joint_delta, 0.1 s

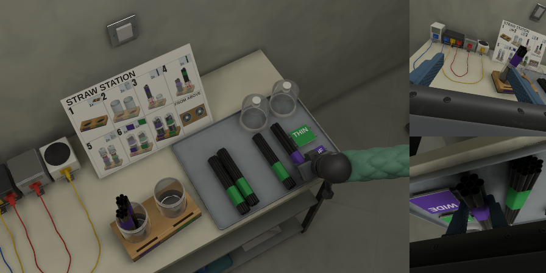R joints 116 67 -125 123 -119 62 -108, 730 -379 35, 52 -7 -85, 13 99 0, 33. L joints 36 97 -36 139 10 -33 -88, 656 419 245, 97 -19 -12, -18 -98 8, 110. Torso joints 464. Base. Camera 379 234 1407, 39 -27 -88, -59 -81 -2

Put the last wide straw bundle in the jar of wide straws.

R503506536504528520500488 L500500499500499500501500 B500500500
